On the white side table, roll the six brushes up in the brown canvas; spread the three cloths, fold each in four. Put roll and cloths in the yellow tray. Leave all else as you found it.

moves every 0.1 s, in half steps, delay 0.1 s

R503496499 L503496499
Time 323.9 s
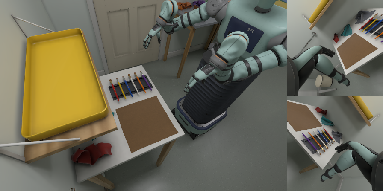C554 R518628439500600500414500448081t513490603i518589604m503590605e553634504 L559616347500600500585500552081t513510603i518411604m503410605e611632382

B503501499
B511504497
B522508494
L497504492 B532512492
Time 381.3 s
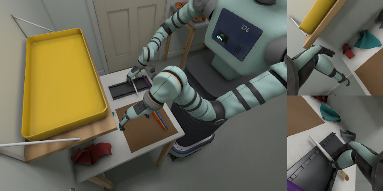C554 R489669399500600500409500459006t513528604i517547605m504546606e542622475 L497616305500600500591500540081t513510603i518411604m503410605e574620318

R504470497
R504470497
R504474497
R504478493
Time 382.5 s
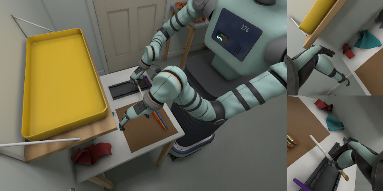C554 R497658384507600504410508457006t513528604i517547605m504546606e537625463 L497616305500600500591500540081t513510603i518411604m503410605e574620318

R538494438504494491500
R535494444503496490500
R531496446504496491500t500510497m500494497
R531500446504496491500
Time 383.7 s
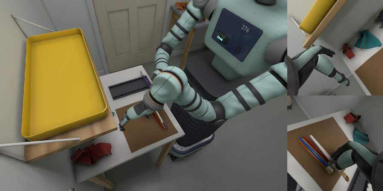C554 R519661348527595518420533450006t513528604i517547605m503546605e534626425 L497616305500600500591500540081t513510603i518411604m503410605e574620318

R508510488e487490494
R504510496e487492498
R504514497
R503516499
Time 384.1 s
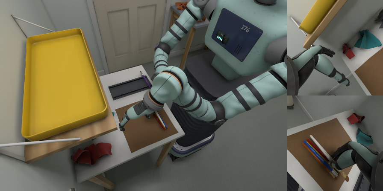C554 R520664344528594518420534450006t513528604i517547605m503546605e531624422 L497616305500600500591500540081t513510603i518411604m503410605e574620318

R503516499
R503514499
R503510499
R502508501
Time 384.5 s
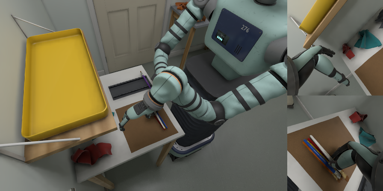C554 R521668344528594518420534450006t513528604i517547605m503546605e532624422 L497616305500600500591500540081t513510603i518411604m503410605e574620318

R502504501
hold
hold
Rt499510497i500494498
hold
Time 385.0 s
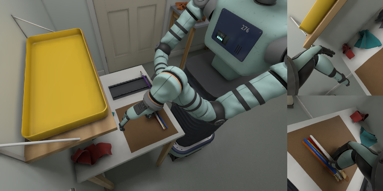C554 R521670344528594518420534450006t513528604i517547605m503546605e532624422 L497616305500600500591500540081t513510603i518411604m503410605e574620318

hold
R501496503
hold
hold
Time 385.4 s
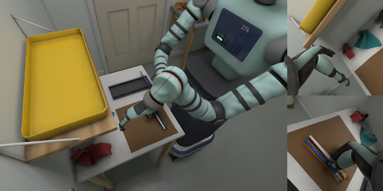C554 R521670344528594518420534450006t513528604i517547605m503546605e532624423 L497616305500600500591500540081t513510603i518411604m503410605e574620318

hold
Rt500505499i500497499m500497499
Rt500501500i500499500m500499500
Rt500499500i500501500m500501500
Rt500499500i500502500m500502500
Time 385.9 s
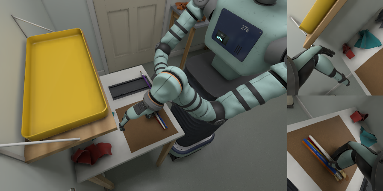C554 R521670344528594518420534450007t513527605i517547605m503546606e532624423 L497616305500600500591500540081t513510603i518411604m503410605e574620318

Rt500498500i500503500m500503500
Rt500498500i500503500m500503500
Rt500497500i500505500m500506500
Rt500499500m500506500
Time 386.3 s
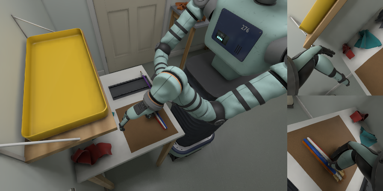C554 R521670344528594518420534450012t513525605i517550605m503549606e532624423 L497616305500600500591500540081t513510603i518411604m503410605e574620318

hold
hold
Ri500501500
Rm500500499
hold
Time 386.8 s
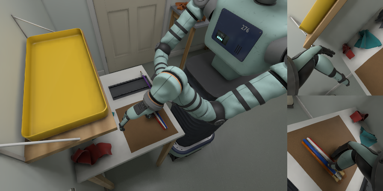C554 R521670344528594518420534450018t513524605i517555605m503555605e532624423 L497616305500600500591500540081t513510603i518411604m503410605e574620318

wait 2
R502492501
R501486503501500498500
R499480502
R499476502
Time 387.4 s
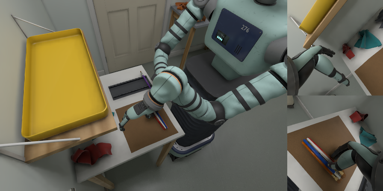C554 R521668344529594518421534450018t513524605i517555605m503555605e532624423 L497616305500600500591500540081t513510603i518411604m503410605e574620318

R499474502e487490500
R498474504e481484502
R500478504
R500480504t500499500i500501500m500502500
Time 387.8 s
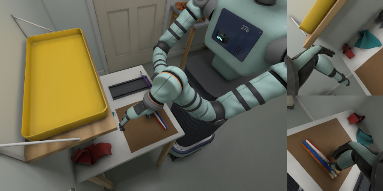C554 R520663345529594518420534450018t513524605i517555605m503555605e529622423 L497616305500600500591500540081t513510603i518411604m503410605e574620318

R498484513498500504500
R497486523496502509500
R496488538493506514500t500499500i500501500
R495488551491510518500
